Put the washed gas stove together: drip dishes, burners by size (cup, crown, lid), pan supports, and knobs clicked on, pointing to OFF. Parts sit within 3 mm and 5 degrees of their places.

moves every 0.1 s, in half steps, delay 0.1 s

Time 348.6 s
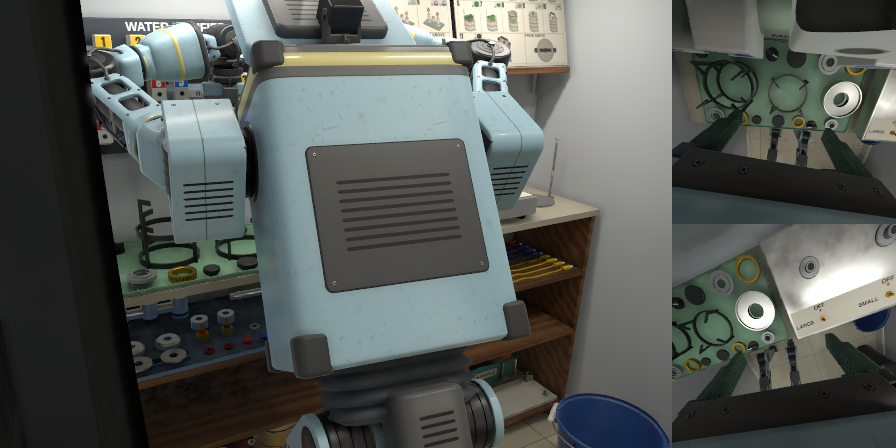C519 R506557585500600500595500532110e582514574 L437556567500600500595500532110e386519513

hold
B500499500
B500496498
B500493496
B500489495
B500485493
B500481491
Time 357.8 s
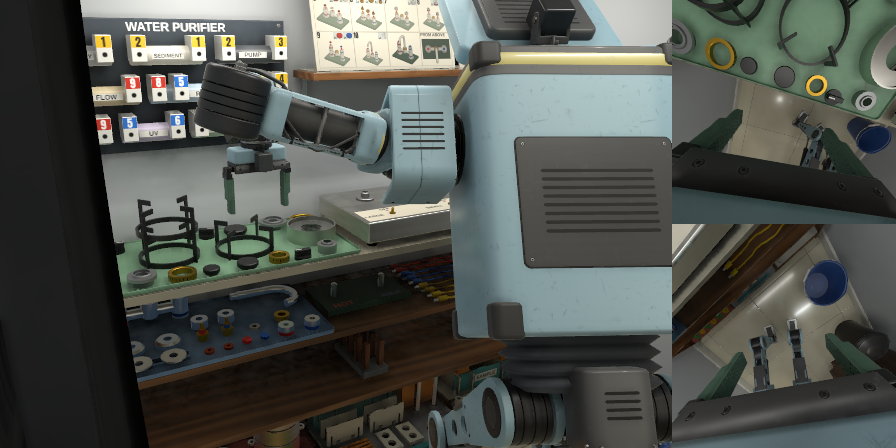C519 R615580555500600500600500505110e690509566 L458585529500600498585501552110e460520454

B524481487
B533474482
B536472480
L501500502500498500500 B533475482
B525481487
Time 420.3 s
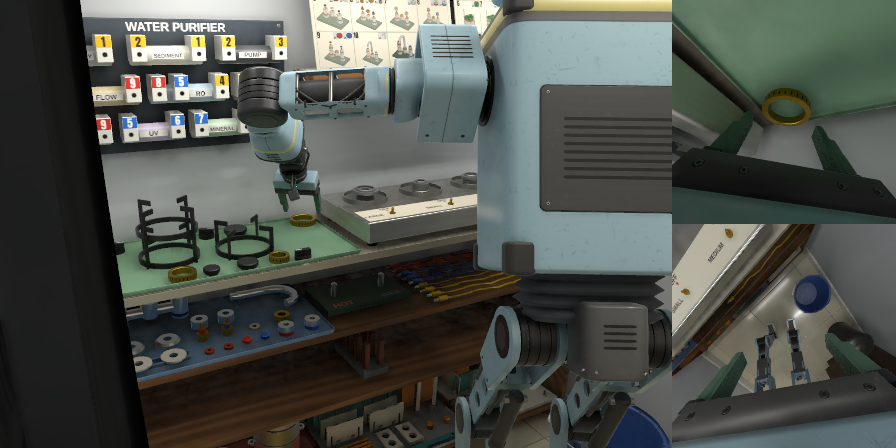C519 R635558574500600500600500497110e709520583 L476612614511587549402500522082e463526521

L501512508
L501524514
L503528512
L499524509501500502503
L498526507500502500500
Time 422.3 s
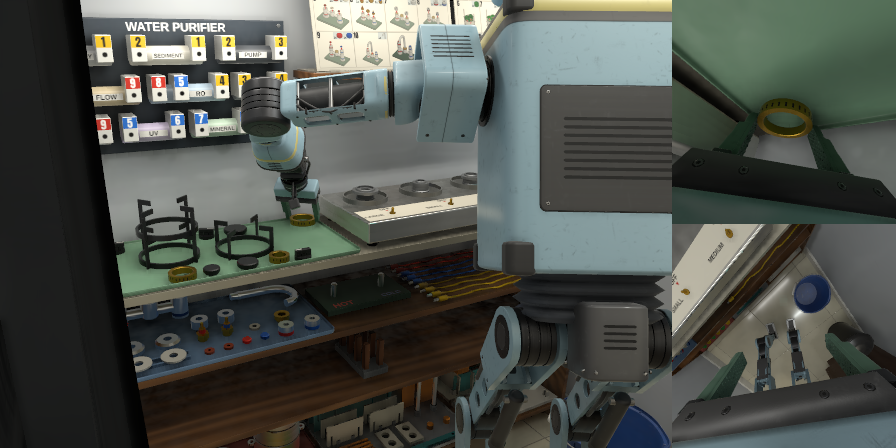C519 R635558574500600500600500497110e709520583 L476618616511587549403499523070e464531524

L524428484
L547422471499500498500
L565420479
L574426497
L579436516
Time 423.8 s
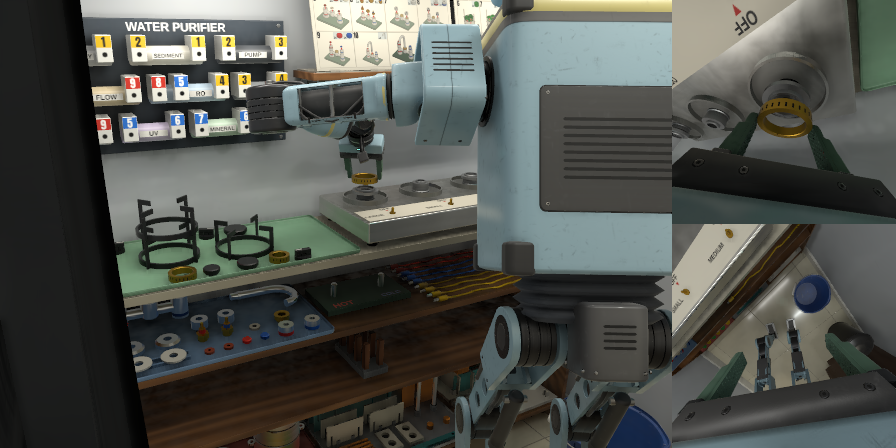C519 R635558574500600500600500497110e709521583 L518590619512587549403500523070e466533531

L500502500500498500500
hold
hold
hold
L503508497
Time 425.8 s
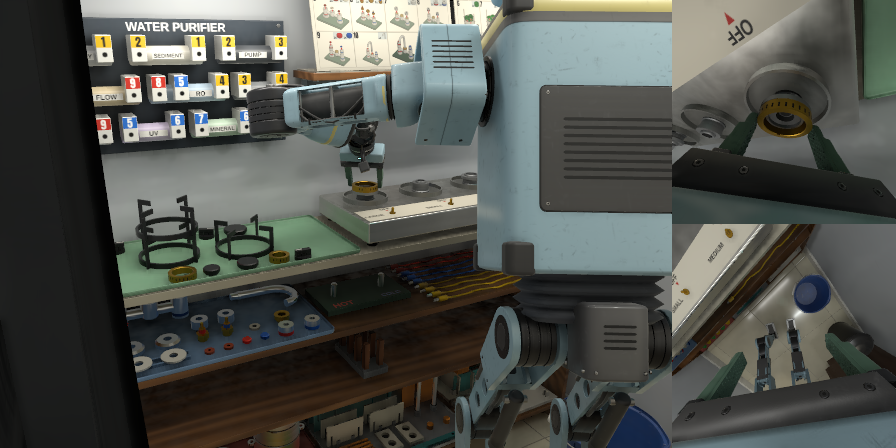C519 R635558574500600500600500497110e709521583 L518595618511586549402500522070e466535532

hold
hold
hold
L500500500500500500513
hold
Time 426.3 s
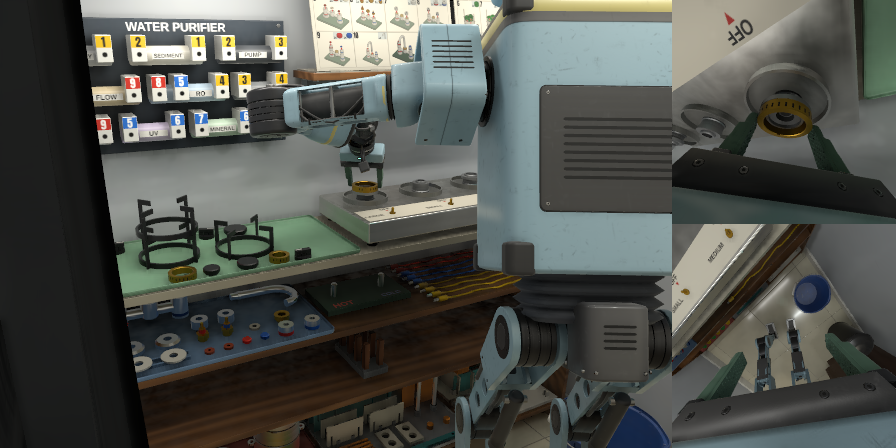C519 R635558574500600500600500497110e709521583 L518595618511586549402500522070e466535532

hold
hold
hold
hold
L495474493494508500500
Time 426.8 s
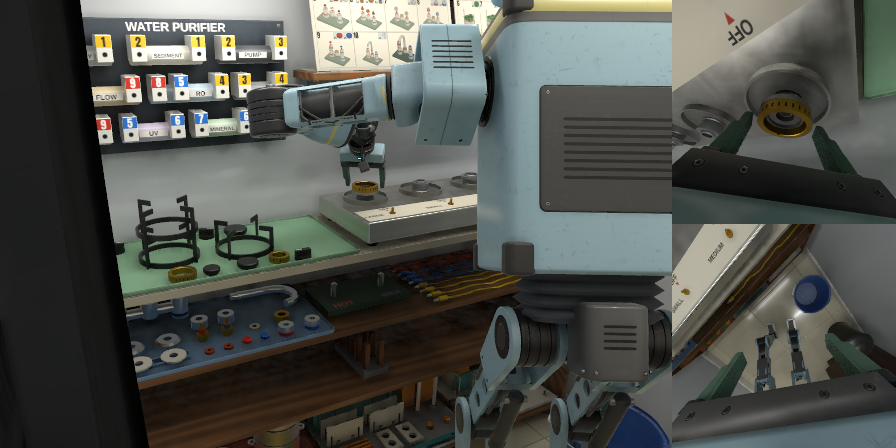C519 R635558574500600500600500497110e709521583 L518595618511586549402500522083e466535532

L487450484486514501500
L464444463481522505500
L441454442480526508500
L426470426480526510500
L419490420480522510500
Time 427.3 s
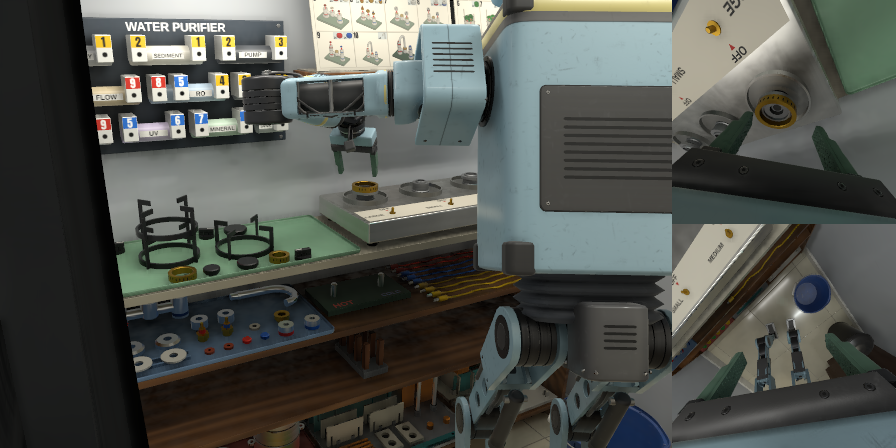C519 R635558574500600500600500497110e709521583 L511584611514592536407500536083e464527526

L417500419482522509500
L417504419482522509500
L417508421482522509500
L417512419483522511495e508458450
L414514418482524515500
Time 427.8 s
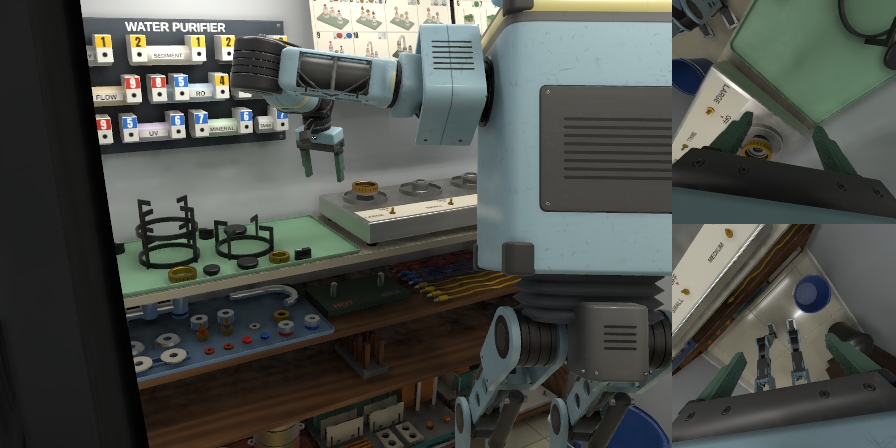C519 R635558574500600500600500497110e709521583 L489584589511598517416500554083e463510508

L415516419483526517493
L413520420481528518500
L413520420481528518497
L416516421481528518500
L413510420482526520500e513474473
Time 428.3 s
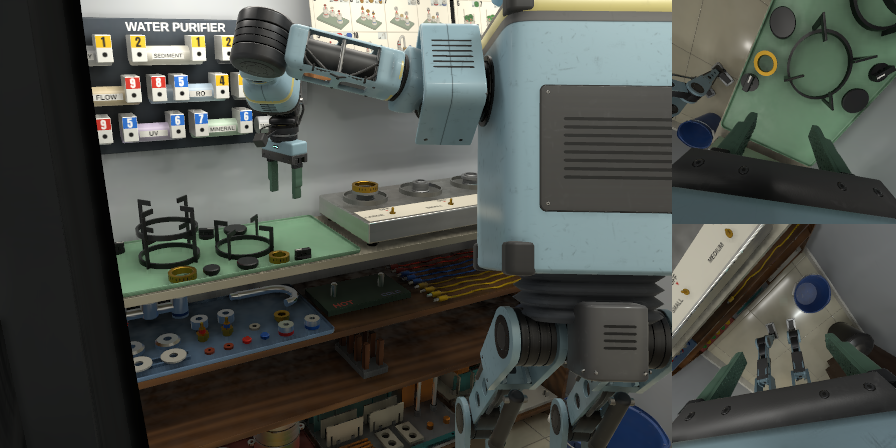C519 R635558574500600500600500497110e709520583 L466588566498600499432499573072e466500498

L413504420484526519500
L414498422488524518500
L412490423490524519500
L413484425491522521500
L413484425491522521500e520474469
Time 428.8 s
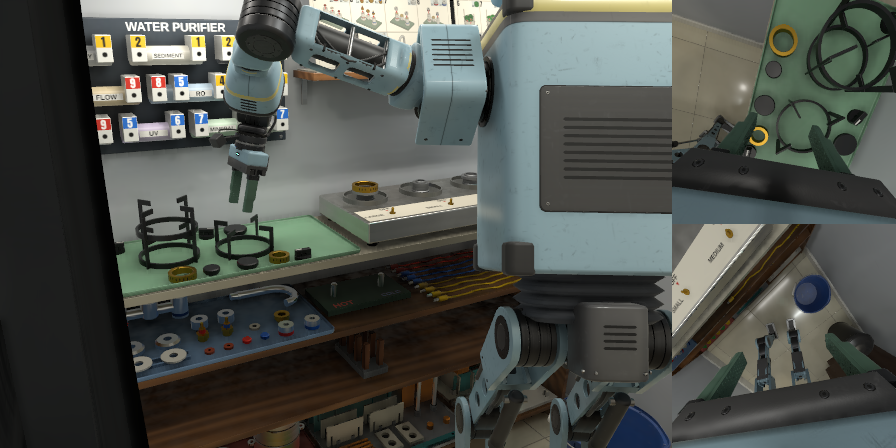C519 R635558574500600500600500497110e709521583 L442588545479597489451500587072e471492490

L414492424491524521500e517482472
L423518434491524521500e506496487
L433548445491524521500e493512505
L452578461493518516500e479534519
L469596476496512512500e472550526
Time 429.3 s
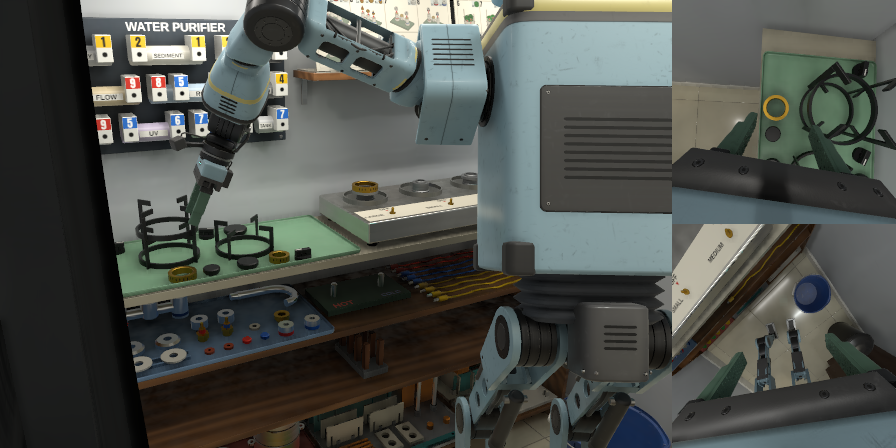C519 R635558574500600500600500497110e709521583 L421591526459590488472500596072e473489486

L485588489499508509500e473552525
L494572496500506504500
L500544500
L503524501501500502500
hold
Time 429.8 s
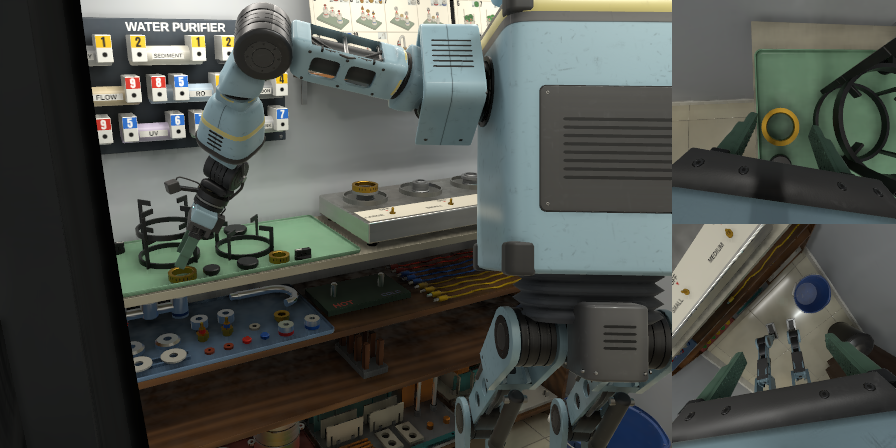C519 R635558574500600500600500497110e709521583 L416611522452587489479501598072e467501493

hold
hold
hold
hold
L495512498
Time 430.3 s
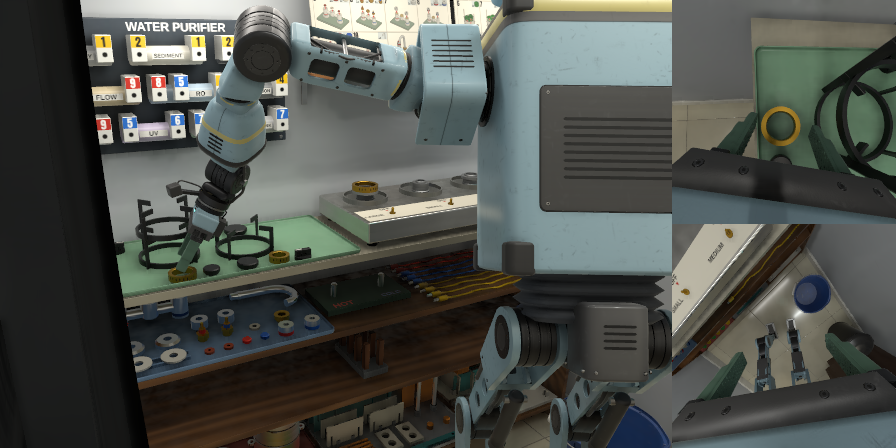C519 R635558574500600500600500497110e709521583 L416612522452587489479500598072e467501493

L491522495
L492524497501500502500
L496520500
L500514500
L500508500
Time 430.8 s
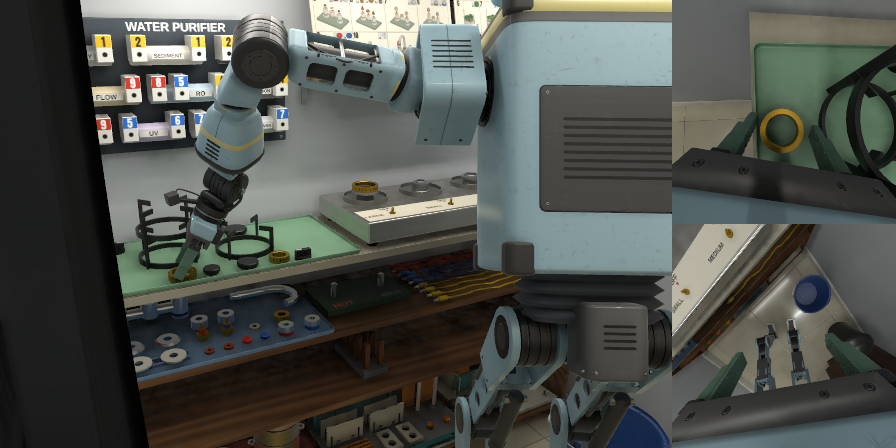C519 R635558574500600500600500497110e709521583 L415617521451587490479500598072e466504495

hold
hold
L500502500500500500480
hold
hold
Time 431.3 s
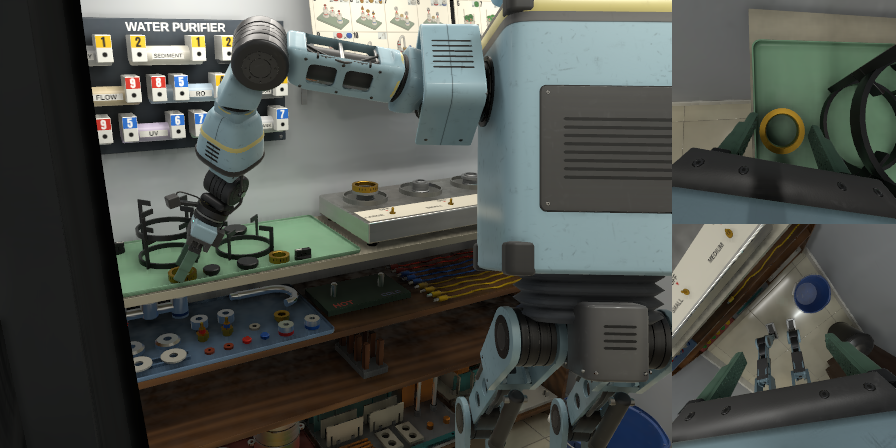C519 R635558574500600500600500497110e709521583 L415618521451586489479500598059e466505495

hold
hold
L500500500500502500492
hold
hold
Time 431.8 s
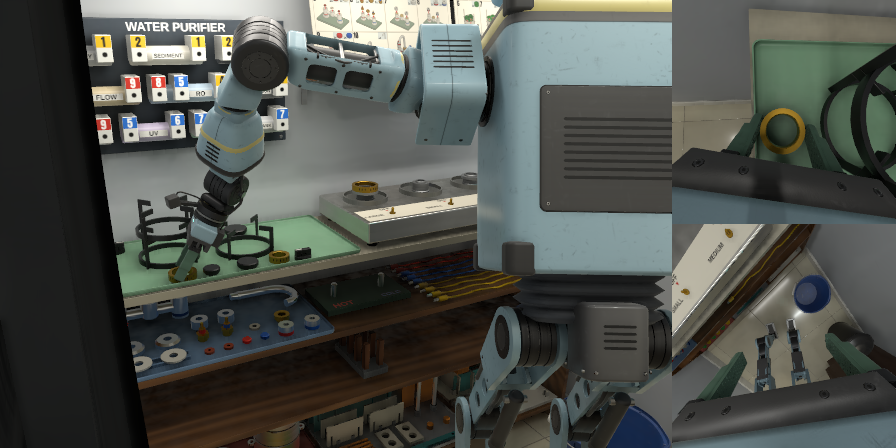C519 R635558574500600500600500497110e709521583 L415618521451586490479500598059e466505495

L501472502500502500500
L504440505500506500500
L519410516500510500500e527440459
L539396534500516500500e533436459
L561404558500524500500e533442468
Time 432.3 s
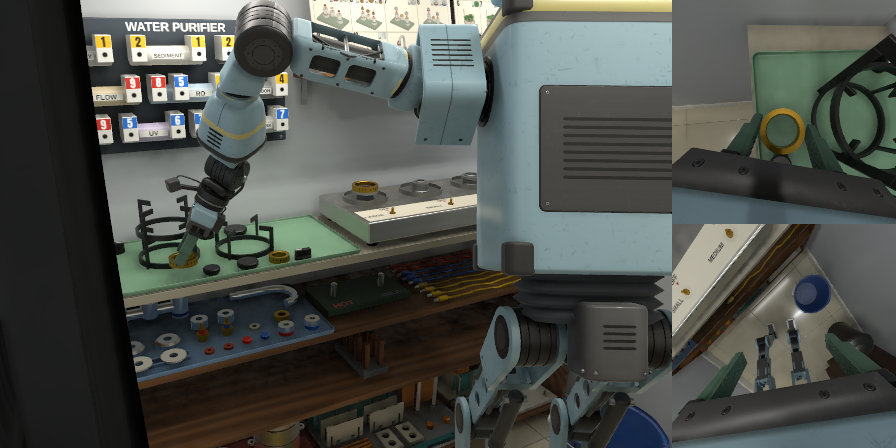C519 R635558574500600500600500497110e709521583 L417607523451587492484500599059e469497490

L580428574500530500500e523458482
L594452586500530500500e509480496
L597472589500530500500e497498510
L602486591500528500500e487516522
L603494588500526500500e478528532
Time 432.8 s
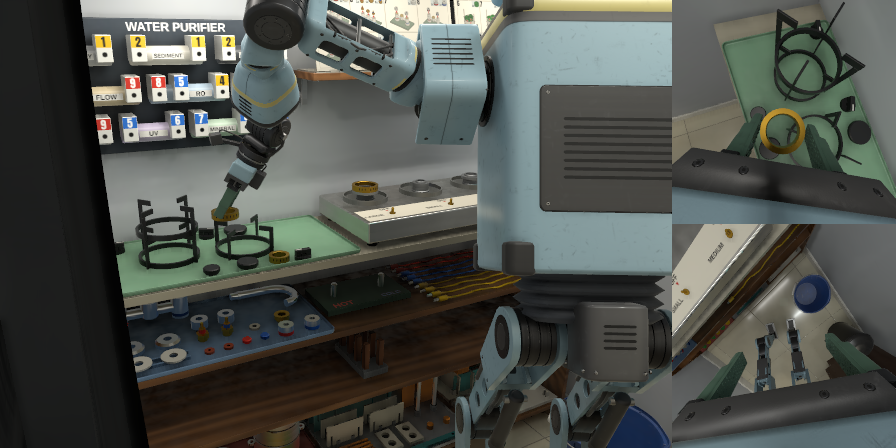C519 R635558574500600500600500497110e709520583 L438589543450586505510500600059e474488487

L604496590502526499500e474538543
L603498588501526497500e470548550
L606498590499526498500
L605496588500526500500
L607498587500528500500
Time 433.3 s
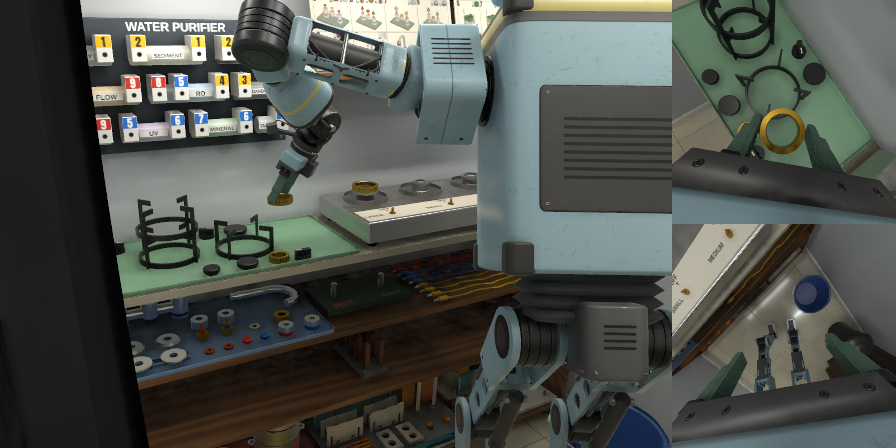C519 R635558574500600500600500497110e709520583 L466588567453587516533500594059e466499499

L607496587502530499500
L609496586502530499500
L609496586500530500500
L609496586500532500500
L610496584502532499500e537596606
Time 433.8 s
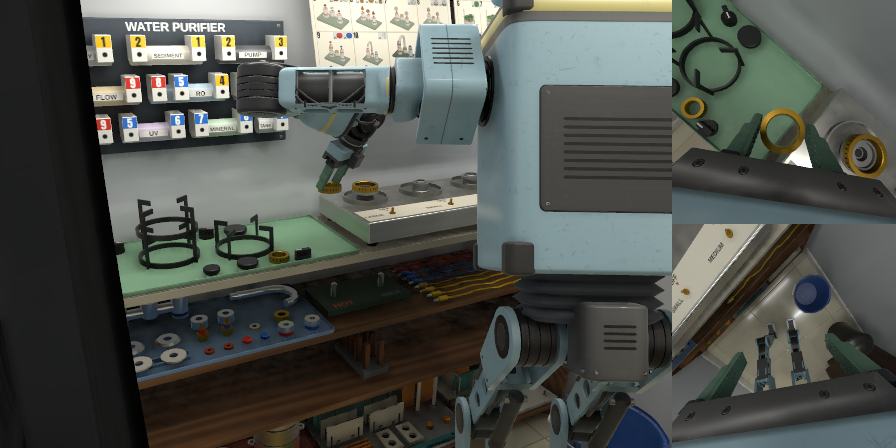C519 R635558574500600500600500497110e709520583 L495587591459587528558500582059e464526523

L611498581502532499500e550582605
L614496582500532500500e561572607
L613496580500532500500e570556602
L615496580502532499500
L612496579502530499500
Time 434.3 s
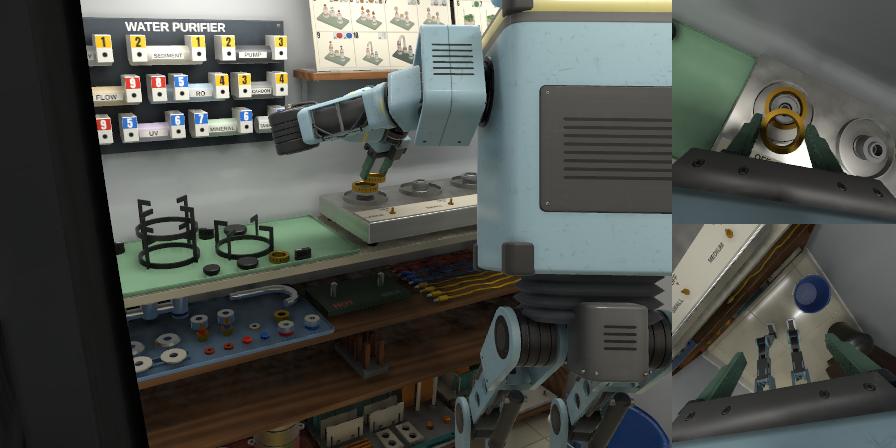C519 R635558574500600500600500497110e709521583 L525587614470587539579500561059e478548552

L614496578500528500500
L617496579502528499500
L616496577502528499500
L615496575502528499500
L615496573502528499500
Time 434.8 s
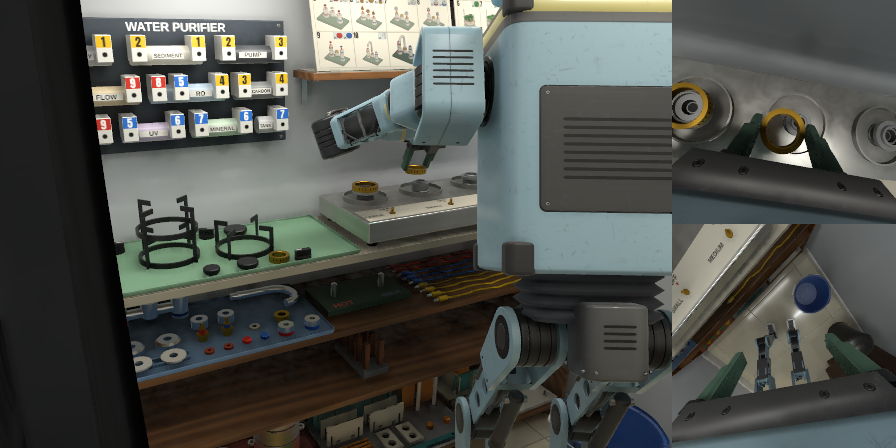C519 R635558574500600500600500497110e709521583 L556586635481587546593500538059e501553574

L615496573499528498500
L615496573499528498500e598490543
L611500570502528499500
L605504566502528499500
L577518549501526497500
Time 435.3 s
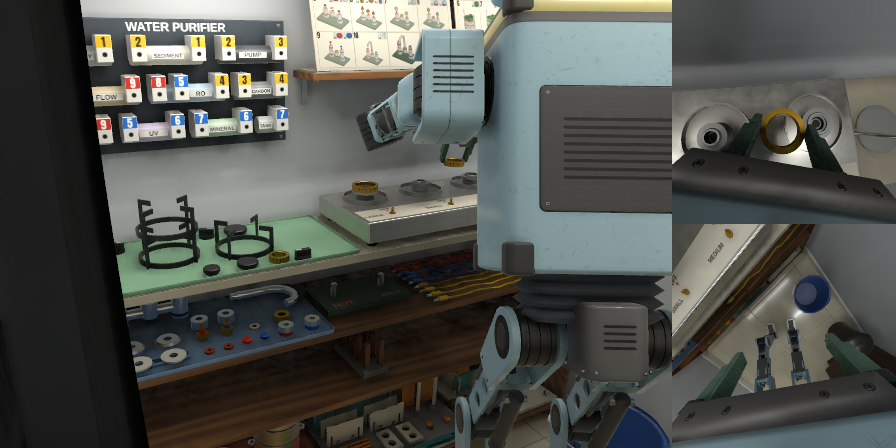C519 R635558574500600500600500497110e709521583 L590585657494587549600501510059e533549589

L547530531501522497500
L518530514501514497500
L506518504
L498510501500502500500
hold
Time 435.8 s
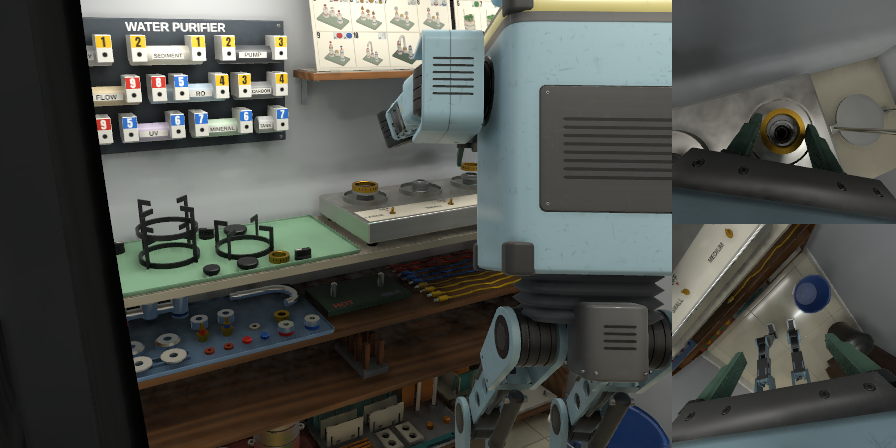C519 R635558574500600500600500497110e709521583 L599591663502587550600500496059e538550590

hold
hold
hold
L502506495
L505514490
